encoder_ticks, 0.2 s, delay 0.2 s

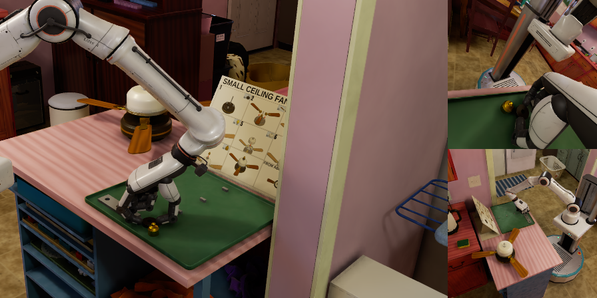R joints 64 50 82 -32 102 148, 257 -456 1, -1 0 -100, -45 89 0, 16, tips 24 40 154, 24 92 155, 9 62 98, -14 57 87, -30 57 78. Torso joints 564. Base. Camera -763 -1047 765, 84 33 -42, 39 -92 6
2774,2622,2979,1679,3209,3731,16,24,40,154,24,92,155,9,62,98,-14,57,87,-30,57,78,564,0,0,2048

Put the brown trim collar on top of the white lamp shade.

2774,2609,2984,1675,3218,3725,1,24,43,153,24,91,155,9,62,92,-14,58,83,-30,58,74,564,0,0,2048
